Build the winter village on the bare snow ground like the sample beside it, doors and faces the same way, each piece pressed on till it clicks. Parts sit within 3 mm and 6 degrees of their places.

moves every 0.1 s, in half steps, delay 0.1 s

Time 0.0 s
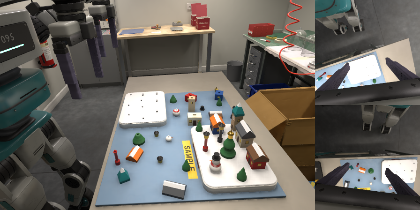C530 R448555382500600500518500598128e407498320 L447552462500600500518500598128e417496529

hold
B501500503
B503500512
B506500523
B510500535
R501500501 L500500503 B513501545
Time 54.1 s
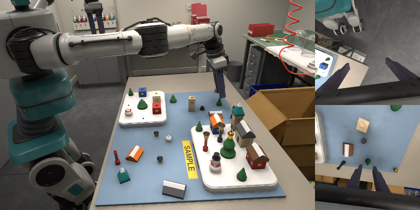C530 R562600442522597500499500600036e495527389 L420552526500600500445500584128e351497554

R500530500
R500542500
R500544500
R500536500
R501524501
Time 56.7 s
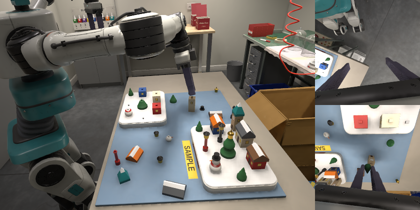C530 R524590429523597496517499599022e490518359 L420552526500600500445500584128e351497554

R396502462500510503500e483498457
R396506462499512501500
R396510462499512501500
R396516465500512503500
R400522466499510504500
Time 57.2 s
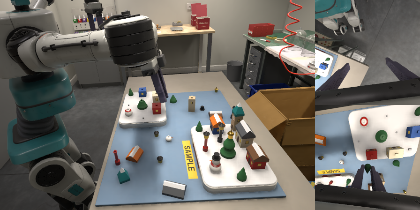C530 R499591420523597495526499597022e487518350 L420552526500600500445500584128e351497554

R416532470497510503500
R434540477499508501500
R460538487500506503500
R483528495e502504504
R494518497
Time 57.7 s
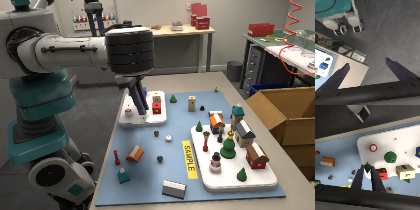C530 R481600414521597493533500594022e486522347 L420552526500600500445500584128e351497554

R499508499500500500500
hold
hold
hold
R500504500
R500510500
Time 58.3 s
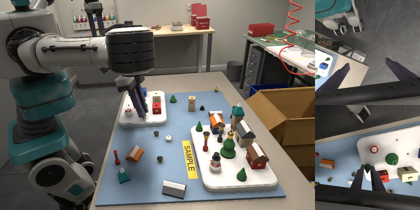C530 R481602414521597493533500594022e486522348 L420552526500600500445500584128e351497554

R500512500
R500512503
R500512503
R500512500
R500516500
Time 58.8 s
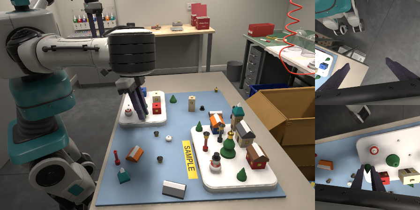C530 R481604414522597492533500594022e487523348 L419552526500600500445500584128e351497554

R500522500
R500526500
R500518500
R500518500
hold
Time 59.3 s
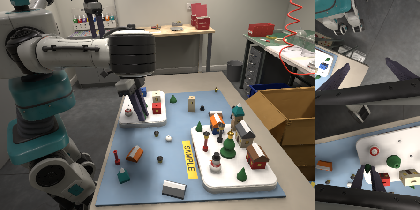C530 R481605414522597492533500594022e487524349 L419552526500600500445500584128e351497554

hold
R500510500
R500502500500500503510
R500500500
hold
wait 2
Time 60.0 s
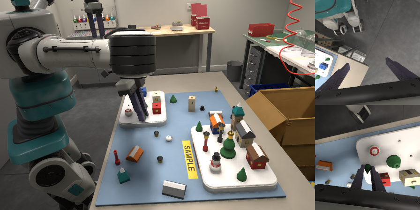C530 R481605414521597492533500594022e487524348 L420552526500600500445500584128e351497554

hold
R500496500
R500478500
R501456501
R513440507501500501500
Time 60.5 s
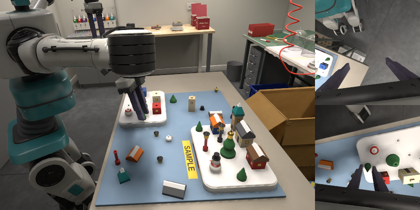C530 R481600414521597492533500594032e486522348 L420552526500600500445500584128e351497554

R530438515502498504506
R557458524502496507500
R579482533502496510500e506490514
R589496537503494511500e509490520
R590500538505494510500
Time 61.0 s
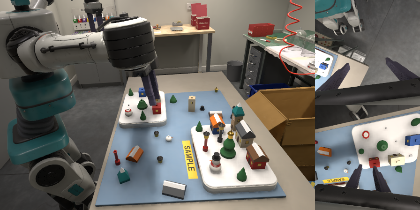C530 R497591421513599495530501595038e487518349 L420552526500600500445500584128e351497554

R590500538505494510500
R589502537505494510500
R585504536503494508500
R579506533503496508500
R566506529502496507500
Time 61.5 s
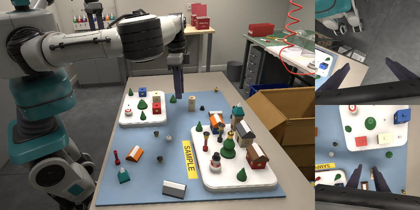C530 R521591431503600499525500597038e491519362 L420552526500600500445500584128e351497554

R553508522502496504500
R536510514501498501500
R520510508
R509506503500500500500
hold
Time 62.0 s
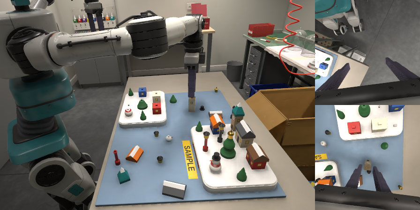C530 R530593434500600500523500597038e493521369 L420552526500600500445500584128e351497554

hold
R500516500
R500534500
R500546500e501514501
R500548500e500510500
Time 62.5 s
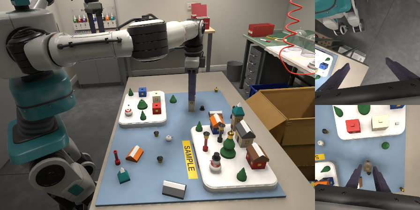C530 R530598435500600500523500597038e494522369 L420552526500600500445500584128e351497554

R501540501
R501526501
R500512500
hold
R500500500
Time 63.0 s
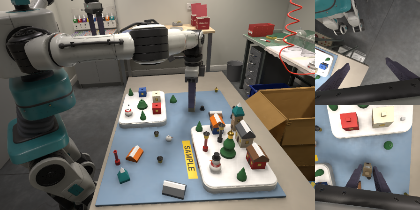C530 R530606435500600500523500597038e494525370 L420552526500600500445500584128e351497554

R500500500500500500462
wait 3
R500500500
hold
R500496500
R499474501500498500500
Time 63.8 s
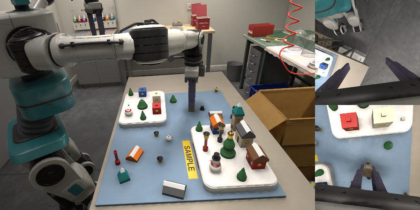C530 R530606435500600500523500597025e494525370 L420552526500600500445500584128e351497554

R496450504500496500500
R482426513500492500500
R466414528500490500500
R445428544500488500500
R430452557500488500500
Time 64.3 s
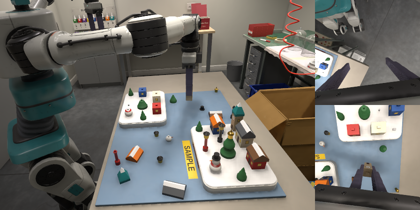C530 R524589439501600500517500599025e493518371 L420552526500600500445500584128e351497554

R420476565499488501500
R417492568500488503500e502486548
R416508569501488501500e500488550
R419518566500490500500
R432534554500490500500
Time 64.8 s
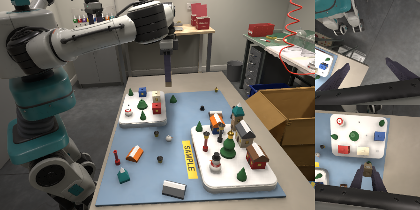C530 R504585455500600500507500600025e494514381 L420552526500600500445500584128e351497554

R450546541501490501500
R472542523
R489530509501496501500
R499518501
R500508500
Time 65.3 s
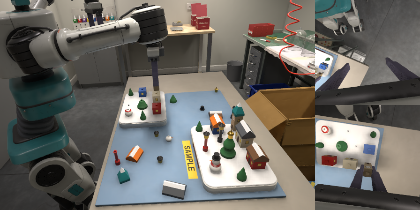C530 R493595465500600500499500600025e494519390 L420552526500600500445500584128e351497554

hold
hold
R500506500
R500512500
R500514500
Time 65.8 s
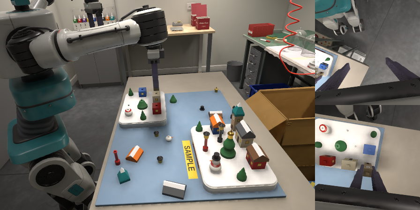C530 R493597465500600500499500600025e494519390 L420552526500600500445500584128e351497554

R500514500
R500514500
R500514500
R500514500
R500518500
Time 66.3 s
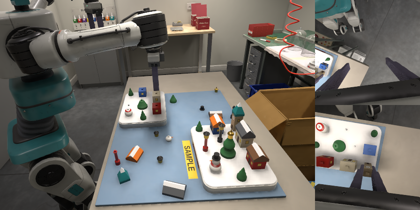C530 R493599465500600500499500600025e494521390 L419552526500600500445500584128e351497554

hold
hold
R500510500
R500502500500500500510
hold
R500500500
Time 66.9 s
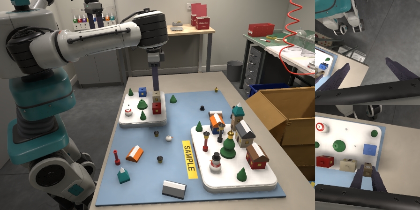C530 R493599465500600500499500600025e494521390 L420552526500600500445500584128e351497554

hold
hold
hold
R500496500
R500474500
R500448500
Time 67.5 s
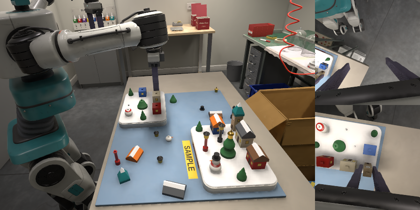C530 R493598465500600500499500600035e494520390 L420552526500600500445500584128e351497554

R497426492
R491420475500500503500
R481444441500504506500e497472442
R473476409499504510493
R468494393499504510500
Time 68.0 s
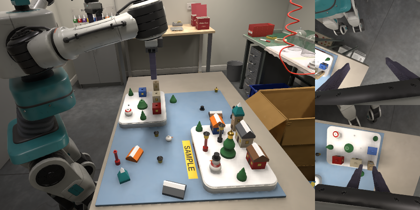C530 R490582458498600501500499600035e493513383 L420552527500600500445500584128e351497554

R467498392499506510500
R466500394499506510500
R466500394499504510500
R467500392499504513500
R467500392499506513500
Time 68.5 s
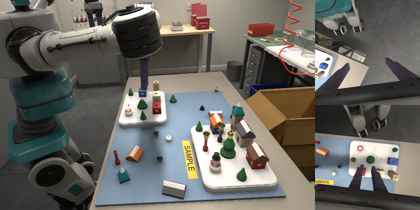C530 R480581426489599501505499600028e486518347 L420552526500600500445500584128e351497554

R467502392499506510500
R466502394499504510500
R467504392499504510500
R467506392498506511500
R466510394498506511500
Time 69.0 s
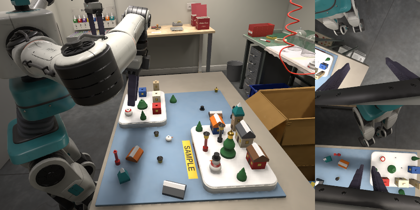C530 R471581397480598503510499599028e464528321 L420552526500600500445500584128e351497554

R467514395499504510500e393544438
R468522396500504511500e389544448
R472532405500504511500e391522458
R476542423497504509500e410496470
R483546445497502506500e436476481
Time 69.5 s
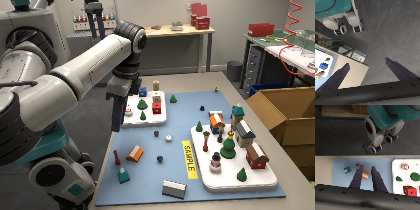C530 R463587370471595506515499599028e435535307 L420552526500600500445500584128e351497554

R491540469499502504500e469472492
R497528486e490480499
R500516494
R500506497500500500500
hold
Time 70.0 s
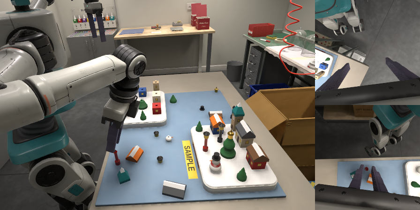C530 R461595364468595506517500599028e430531306 L420552526500600500445500584128e351497554

hold
R501520501
R500540500
R500556500
R500560500500500500500
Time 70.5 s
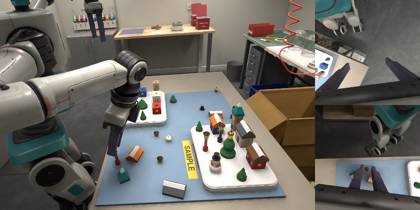C530 R461600364468595505517500599028e431530306 L420552526500600500445500584128e351497554

R500550500
R500534500e507504501 Le500498500
R500516500
hold
hold
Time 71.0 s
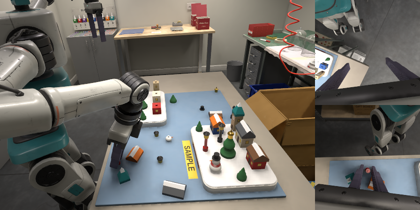C530 R461611364468595505517500599028e433530307 L420552526500600500445500584128e351497554

R500500500500500500472
hold
hold
hold
R499496501
R500476506
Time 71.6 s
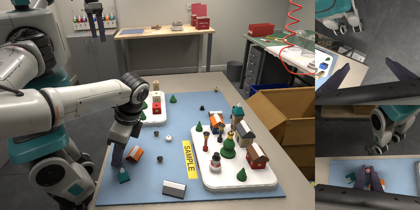C530 R461611364468594505517500599015e433530307 L420552526500600500445500584128e351497554

R500452511
R500436535
R499432562
R501446586
R500464599
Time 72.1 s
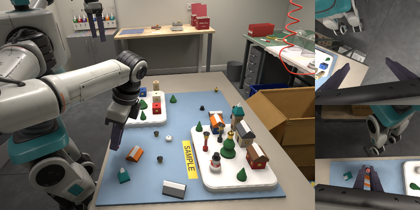C530 R461598372468595505517500599015e438530308 L419552526500600500445500584128e351497554

R499478606
R499488609
R499494609
R499500609
R501504610e588488593 Le500500500
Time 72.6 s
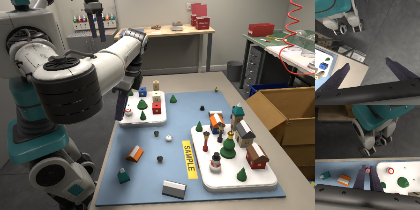C530 R461592403468595504516501599015e473528329 L420552526500600500445500584128e351497554

R501504610
R502508609
R500514605
R501522592
R502530576
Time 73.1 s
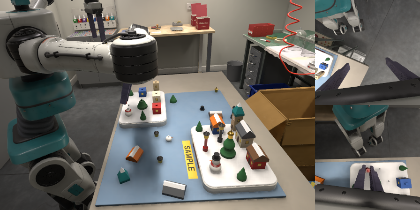C530 R460594430467594504516501599015e489527352 L420552526500600500445500584128e351497554

R503530547
R502526521e508504518
R502516507
R503508503
hold
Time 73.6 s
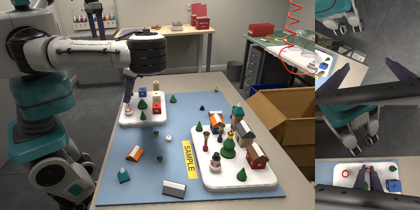C530 R461601441468594506517500599015e493529364 L420552526500600500445500584128e351497554

hold
hold
R499504499
R499508499
R500512497
R500512497
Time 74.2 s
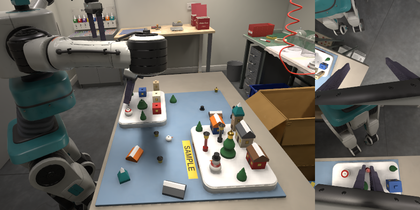C530 R461602441468594505517500599015e493529364 L420552526500600500445500584128e351497554

R500512500
R501512501
R500514500
R500512500
R500516500
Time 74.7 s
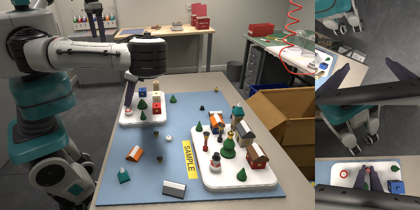C530 R461604441468594506517500599015e493530364 L419552526500600500445500584128e351497554

R500520500
hold
hold
R500510500
R500502500499500499510
R500500500
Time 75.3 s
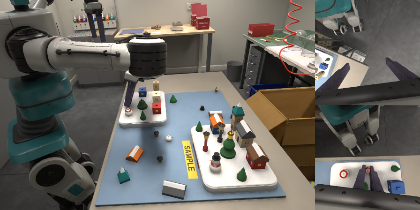C530 R461605441467594505517500599015e493531364 L419552526500600500445500584128e351497554

hold
hold
R500496500
R500474500
R501448499
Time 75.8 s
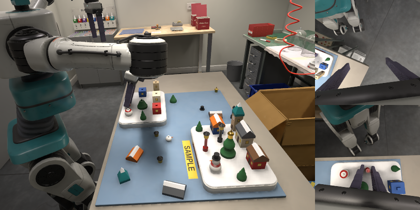C530 R461604441468595505517500599025e493530364 L420552526500600500445500584128e351497554

R508426497
R523420496500500497503
R559446487498500490500e494466486
R593480477497500486500
R610496474497500486500
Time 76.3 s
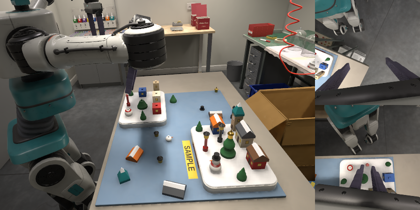C530 R470587439473596505517500599028e491522360 L419552526500600500445500584128e351497554

R612500474498500484500
R611500475497500483500
R611500475497500483500
R611502475497500483500
R611502475497500480500
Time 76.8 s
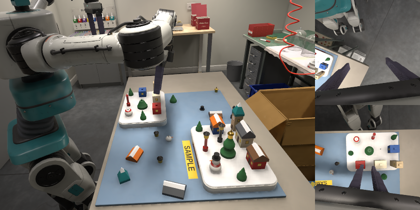C530 R501587432486599503517500599028e491522358 L420552526500600500445500584128e351497554

R611502475497500480500e502490507
R611500475497500483500
R612502474497500483500
R611506475498500482500
R611506475498500482500
